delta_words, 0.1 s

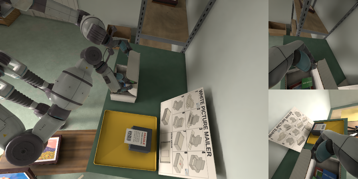R 54 654 405, 75 59 30, 10 34 -94, 0, tips 21 47 152, 25 67 156, 9 55 79. L 70 655 622, 71 56 -43, -29 -33 -90, 0, tips 22 -47 153, 25 -66 156, 9 -56 78. Base. Camera 1692, 11 86 50, 99 -12 0

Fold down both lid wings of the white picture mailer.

R left 16 down 14 away 9 tipaway 1 ccw 1 tipright 10t503520492i505475489m500500500 L left 18 down 15 near 4 tipnear 3 cw 2 tipright 9t503477491i505524490m500500500 B500500500
